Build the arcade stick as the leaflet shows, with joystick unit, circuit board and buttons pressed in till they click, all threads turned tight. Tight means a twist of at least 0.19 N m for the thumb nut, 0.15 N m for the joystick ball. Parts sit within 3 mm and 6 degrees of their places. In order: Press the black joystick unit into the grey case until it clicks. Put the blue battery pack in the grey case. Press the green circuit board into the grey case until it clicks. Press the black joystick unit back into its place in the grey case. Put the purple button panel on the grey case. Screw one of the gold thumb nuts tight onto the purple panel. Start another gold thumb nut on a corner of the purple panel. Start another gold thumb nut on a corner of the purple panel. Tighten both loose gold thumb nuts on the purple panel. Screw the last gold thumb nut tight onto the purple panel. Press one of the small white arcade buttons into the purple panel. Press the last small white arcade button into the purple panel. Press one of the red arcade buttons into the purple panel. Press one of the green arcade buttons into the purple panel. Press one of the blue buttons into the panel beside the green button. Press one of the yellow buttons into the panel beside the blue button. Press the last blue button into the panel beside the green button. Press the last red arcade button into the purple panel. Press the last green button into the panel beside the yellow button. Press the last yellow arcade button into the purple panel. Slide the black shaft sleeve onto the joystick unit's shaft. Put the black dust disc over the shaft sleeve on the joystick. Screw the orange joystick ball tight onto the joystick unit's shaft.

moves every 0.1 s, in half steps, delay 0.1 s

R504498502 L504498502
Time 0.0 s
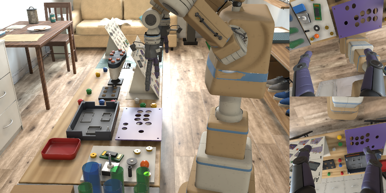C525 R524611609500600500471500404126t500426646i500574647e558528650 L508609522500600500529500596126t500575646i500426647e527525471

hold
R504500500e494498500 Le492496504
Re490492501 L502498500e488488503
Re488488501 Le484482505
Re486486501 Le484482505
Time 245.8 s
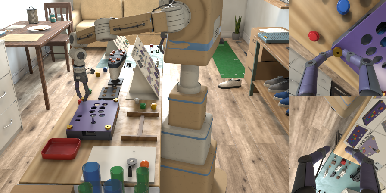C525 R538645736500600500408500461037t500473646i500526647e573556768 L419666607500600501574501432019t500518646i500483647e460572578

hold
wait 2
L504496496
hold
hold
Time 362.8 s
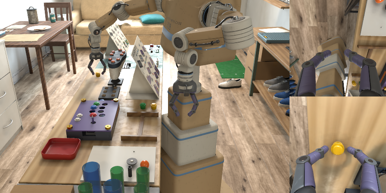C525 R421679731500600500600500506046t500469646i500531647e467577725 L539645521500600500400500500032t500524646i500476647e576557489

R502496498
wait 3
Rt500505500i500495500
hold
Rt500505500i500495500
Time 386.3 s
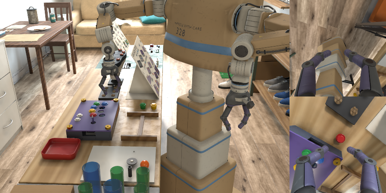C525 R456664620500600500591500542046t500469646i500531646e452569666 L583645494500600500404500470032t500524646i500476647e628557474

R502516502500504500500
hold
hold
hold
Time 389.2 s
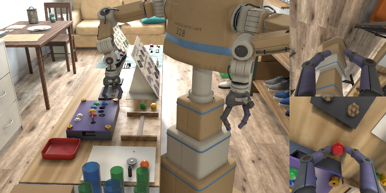C525 R456677621500600500592500540029t500477646i500523646e453575664 L583645494500600500404500470032t500524646i500476647e628557474

R500442498500498500500
R495430482500494500500
R488426461500488500500
R482434437502484498500
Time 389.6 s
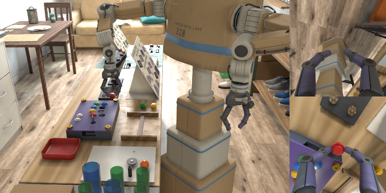C525 R455666619500600499591501542029t500477646i500523646e452570666 L583645494500600500405500470032t500524646i500476647e628557474

R477448421502482498500
R475468412500484500500
R475486416500484502500
R478502429500486502500
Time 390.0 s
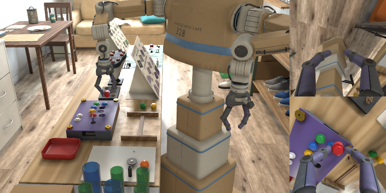C525 R450657602500600500585500553029t500477646i500523646e451565652 L583646494500600500404500470032t500524646i500476647e627557474

R481512443500488500500
R486514457498492500500
R490512467498494502500
R495508484
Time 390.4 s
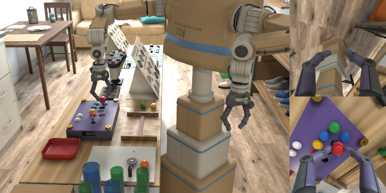C525 R446660589501600500580499559029t500477646i500523646e453566637 L583646494500600500404500470032t500524646i500476647e628557475

hold
hold
hold
R500510502502500500500
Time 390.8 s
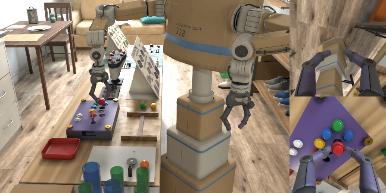C525 R446660589500600500580500560029t500477646i500523646e453567636 L583646494500600500404500470032t500524646i500476647e628557475

R500522500504500502500
R502522500
R502514500
R500512504
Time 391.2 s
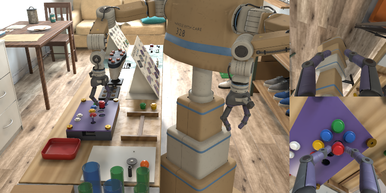C525 R446664588499600502580499560029t500477646i500523646e454569634 L583646493500600500404500470032t500524646i500476647e628557475

R500510504
R502510502
R502510502
hold
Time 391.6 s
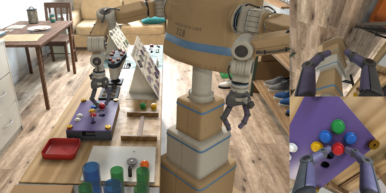C525 R446667588499600502580500560029t500477646i500523646e455570633 L583646494500600500404500470032t500524646i500476647e628557475

hold
hold
Rt500504499i500493498
Rt500499500i500499500
Rt500498500i500502500
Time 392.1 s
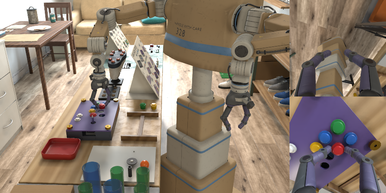C525 R446668588499600502580500560030t500477646i500523646e455571633 L583646494500600500404500470032t500524646i500476647e628557475

Rt500497500i500503500
Ri500503500
hold
R502488502
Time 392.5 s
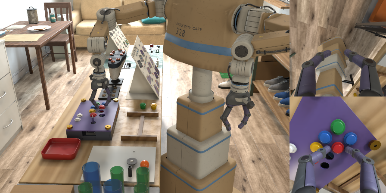C525 R446668588499600502580500560036t500474646i500526646e455571633 L583646494500600500404500470032t500524646i500476647e628557475

R502472502t500499500e498478496
R496468498496500502500
R488478493492500508500
R482492491487500513500
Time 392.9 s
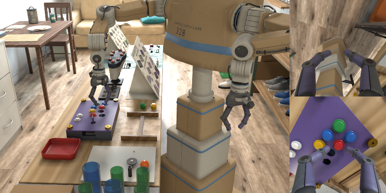C525 R445663587498600500580502560037t500473646i500526647e454568634 L583646494500600500404500470032t500524646i500476647e628557474

R481496489485500515500
R486502491489500511500
R494510496
R500520500
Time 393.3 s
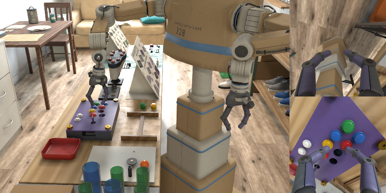C525 R441664585489599492579513559037t500472646i500526647e453568637 L583646494500600500404500470032t500524646i500476647e628557474

R500524502
R500522504
Ri500502502
R498506502498500502500i500504504
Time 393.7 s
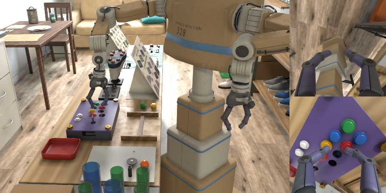C525 R442666585490599492579513559035t500472646i500524643e454570637 L583646494500600500404500470032t500524646i500476647e627557474

R496484502i500505505
R500466504502500494500i500505505
R508454508513500483500i500503502
R512458509515500481500i500499499
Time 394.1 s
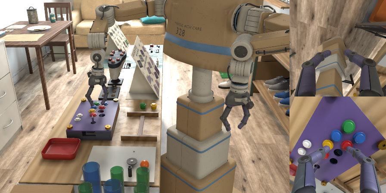C525 R442661585495600496580506560040t500472646i500529648e453566635 L583646494500600500404500470032t500524646i500476647e628557474

R508476504509500488500
hold
R502498504
hold
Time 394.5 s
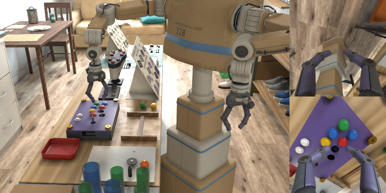C525 R443658586500600500580500560038t500472646i500527647e454565633 L583646493500600500404500470032t500524646i500476647e628557474

hold
R519500511500490500500t500496500i500504500
R539504518500480500500
R557508527500472500500
R568510532500466500500
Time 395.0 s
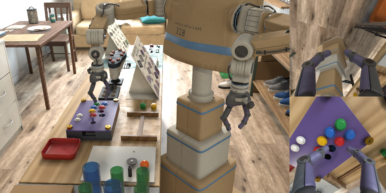C525 R446659587500600500576500565044t500470646i500530647e454565635 L583646493500600500404500470032t500524646i500476647e628557474

R574510536500462500500
R574512534500462500500
R576512534500460498500
R576512536500460498500
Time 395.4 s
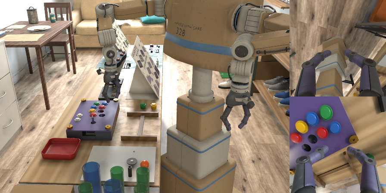C525 R461661594499600500556501583046t500469646i500531647e452566640 L583646494500600500405500470032t500524646i500476647e628557474

R574512536500462498500e502508496
R576512536500462498500
R576510534500460500500
R576510534500460500500
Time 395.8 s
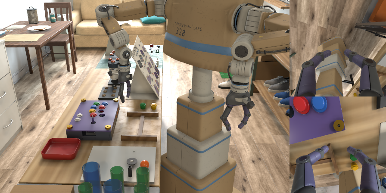C525 R477664601500600499531501595046t500469646i500531647e453568641 L583646494500600500404500470032t500524646i500476647e628557474

R570510532502464500500
R562510530502468498500
R555508525500472498500
R541506518500478500500
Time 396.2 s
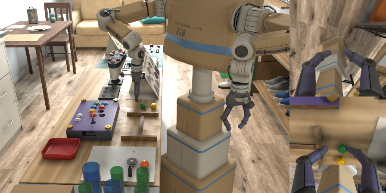C525 R491667607500600500504500600046t500469646i500531647e454573636 L583646494500600500404500470032t500524646i500476647e628557474

R521502511
hold
R502498504500500498500
hold
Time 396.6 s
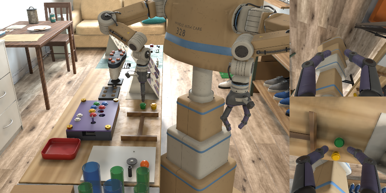C525 R497668609500600500495500600046t500469646i500531647e456575633 L583646493500600500404500470032t500524646i500476647e627557474

hold
R500516504
R500536506
R501546510
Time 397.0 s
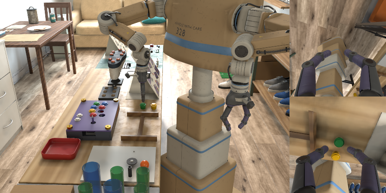C525 R497669609500600500494500600046t500469646i500531647e456576634 L583646494500600500404500470032t500524646i500476647e628557474

R501542510
R502532506
R500518504
hold
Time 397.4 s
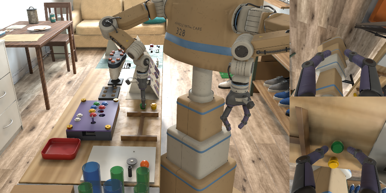C525 R497678611500600500494500600046t500469646i500531647e457584636 L583646494500600500404500470032t500524646i500476647e628557474

R500500502
hold
hold
Rt500505500i500494500
hold
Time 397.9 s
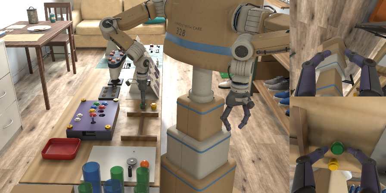C525 R497679611500600500494500600044t500469646i500530647e457584636 L583646494500600500404500470032t500524646i500476647e628557474

Rt500505500i500494500
Rt500505500i500494500
Rt500505500i500494500
Rt500505500i500494500
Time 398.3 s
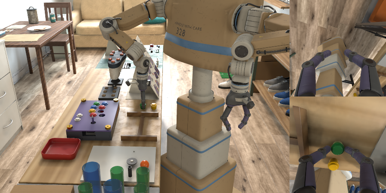C525 R497679611500600500494500600031t500476646i500523647e457584636 L583646494500600500404500470032t500524646i500476647e628557474

Rt500502500i500496499
Rt500505498i500491497
Rt500508497i500486495
Rt500509497
Rt500510497i500486495
R502496502
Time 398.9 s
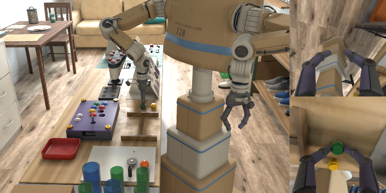C525 R497679611500600500494500600029t500477646i500522647e457584636 L583646494500600500404500470032t500524646i500476647e628557474

R502492502
R500486502
R498480502
R494466500500496502500e490468491
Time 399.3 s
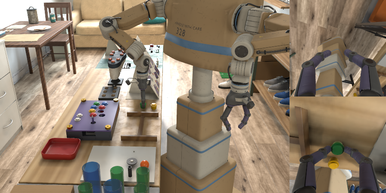C525 R497677611500600500495500600029t500477646i500522647e457583636 L583646494500600500404500470032t500524646i500476647e628557474

R484452493500490500500
R465448480500482500500
R446450467500474500500
R432454458500468500500
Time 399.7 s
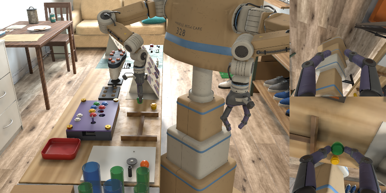C525 R490667607500600500483500598029t500477646i500522646e454572636 L583646494500600500404500470032t500524646i500476647e627557474

R423456453500464500500
R419464451500464500500
R419470449500466500500
R415478447500466500500
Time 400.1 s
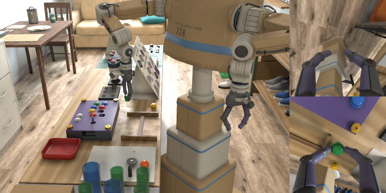C525 R473660596500600500458500591029t500477646i500522646e453564638 L583646494500600500404500470032t500524646i500476647e628557474

R415486447500464502500
R421494453498466502500
R426500456498468502500
R438504464498474502500
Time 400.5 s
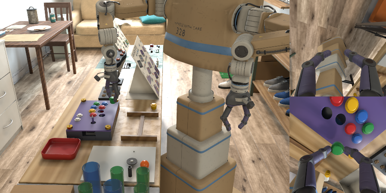C525 R458658586501600500440500580029t500477646i500522646e454562633 L583646493500600500404500470032t500524646i500476647e628557474

R446506469500478502500
R459506478500482502500
R471504482498486502500
R484500493
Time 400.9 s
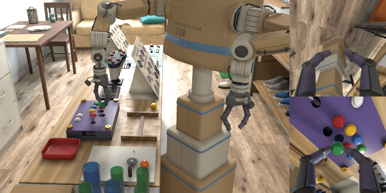C525 R447660579500600500428500569029t500477646i500522646e457562625 L583646493500600500404500470032t500524646i500476647e628557474

R494500500
hold
hold
R498510502498500502500
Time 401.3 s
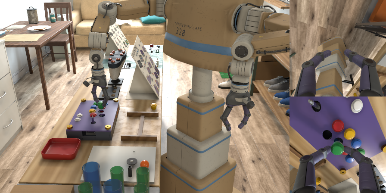C525 R446660579500600500427500569029t500477646i500522646e457562625 L583646494500600500404500470032t500524646i500476647e628557474

R494520502498500504500
R496522504
R500516504
R500512504
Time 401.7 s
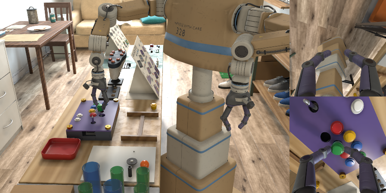C525 R445665579498600499427500569029t500477646i500522646e457565624 L583646493500600500404500470032t500524646i500476647e628557474

R502510504
R502510504
R502510502
hold
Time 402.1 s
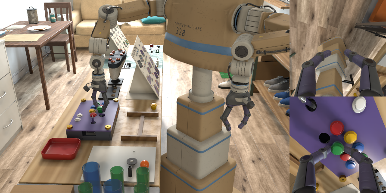C525 R445667579498600499427500569029t500477646i500522646e458567624 L583646494500600500404500470032t500524646i500476647e628557474

R500500502
R500498504
hold
hold
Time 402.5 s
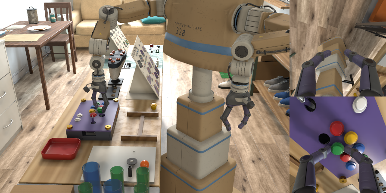C525 R445668579498600499427500569029t500477646i500522646e458567624 L583646494500600500404500470032t500524646i500476647e628557474

hold
Rt500505498i500493498
Rt500499500i500499500
Rt500498500i500502500
Rt500496500i500504500
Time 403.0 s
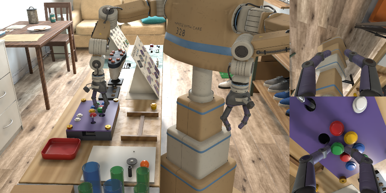C525 R445668579498600499427500569032t500475646i500523647e458567624 L583646493500600500404500470032t500524646i500476647e628557474

hold
Ri500503500
Rt500501500
Rt500501500
R502488502
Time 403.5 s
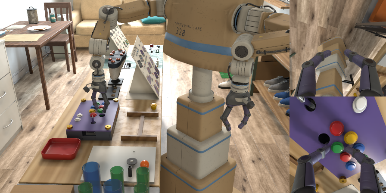C525 R445668579498600499427500569037t500472646i500526647e458567624 L583646494500600500404500470032t500524646i500476647e628557474

R502472502
R508468494494500492500
R523480481487500479500
R527496480485500477500
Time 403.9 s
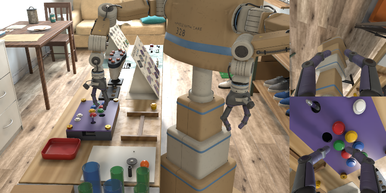C525 R447663577502600496427504569037t500473646i500527647e457565625 L583646493500600500404500470032t500524646i500476647e628557474

R515512491491500487500
R506520498
R502522502
R504524502
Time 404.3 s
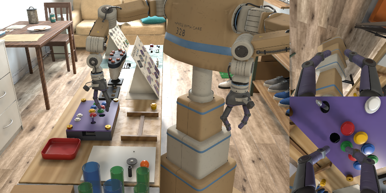C525 R449665575510599491428513568037t500473646i500526645e457567626 L583645494500600500404500470032t500524646i500476647e628557474

Ri500502502
R506506500i500503504
R506484500i500504505
R502466502504498504500i500504504
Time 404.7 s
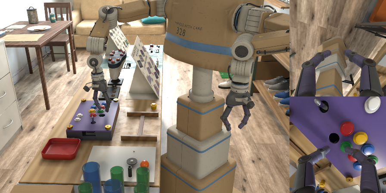C525 R449665575509599491428513568036t500473646i500526645e457568626 L583646494500600500404500470032t500524646i500476647e627557474

R498454508513500515500
R497460510517500519500i500499499
R498478508
hold
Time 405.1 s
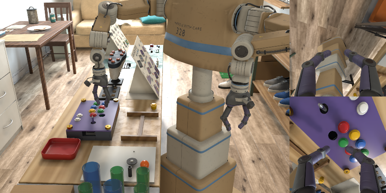C525 R449658576500600499427501568039t500473646i500528647e458562623 L583646493500600500405500470032t500524646i500476647e628557474

hold
hold
hold
hold
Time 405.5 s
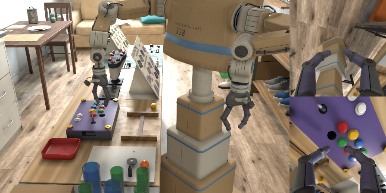C525 R448658576500600500427500569038t500473646i500527647e458561622 L583646494500600500404500470032t500524646i500476647e628557474

R504496504
hold
hold
hold
R519502513500510500500t500496500i500504500
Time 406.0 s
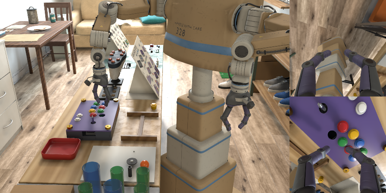C525 R449658576500600500427500568038t500473646i500527647e458561623 L583646494500600500405500470032t500524646i500476647e628557474

R539504522500520500500e493500516
R556506531500528500500
R566506536500532500500
R572508540500536500500
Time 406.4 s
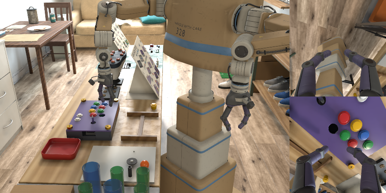C525 R455659579500600500436500577045t500469646i500531647e456561626 L583646493500600500404500470032t500524646i500476647e628557475

R578510543500540500500
R578512543500540498500
R578510541500538498500
R578510543500540498500
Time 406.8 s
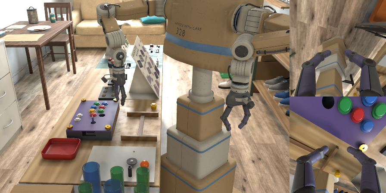C525 R473662589500600500463500593046t500469646i500531647e455567632 L583646494500600500404500470032t500524646i500476647e628557474

R578510541500540498500
R578510541500540500500e509518482
R580510543500540500500e514508469
R578510543500540498500e516510467
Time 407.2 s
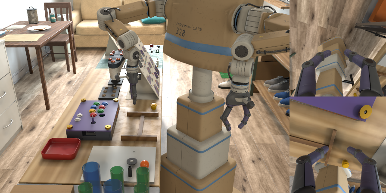C525 R487664596500600499487501599046t500469646i500531647e456570630 L583646494500600500404500470032t500524646i500476647e628557474

R576510540502540498500e518520463
R570510538502536498500e525516455
R564508536500532500500e527512451
R550506529500526500500e526512459
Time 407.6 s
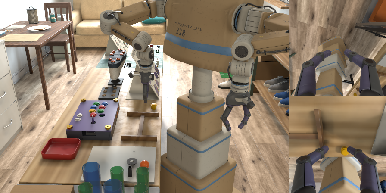C525 R503667604500600500515500599046t500469646i500531647e460573622 L583646494500600500404500470032t500524646i500476647e627557474

R539504522500520500500
R521502513
hold
hold
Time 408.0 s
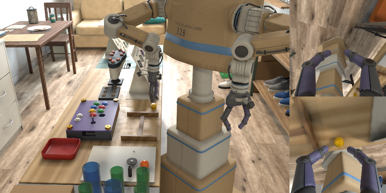C525 R511668608500600500529501596046t500469646i500531647e464576615 L583646493500600500404500470032t500524646i500476647e627557474

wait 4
R500498502
hold
hold
R500516504500502500500
